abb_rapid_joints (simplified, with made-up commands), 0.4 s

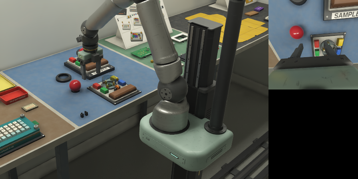R joints 77 18 -8 115 3 46 3, 91 -440 82, 0 0 -100, -100 -1 0, 74. Torso joints 446. Base. Camera 1028 763 883, -62 -61 -50, -71 70 3
MoveAbsJ [76.6,18.3,-7.9,115.2,3.4,46.4,3.2], v10, fine, tool0;
g_MoveTo 73.7;
Set_torso [445.9];
Set_base [0.0,0.0,0.0];

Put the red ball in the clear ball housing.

MoveAbsJ [73.4,23.9,-4.6,106.5,2.4,49.5,11.0], v200, fine, tool0;
Set_base [0.1,0.0,0.0];
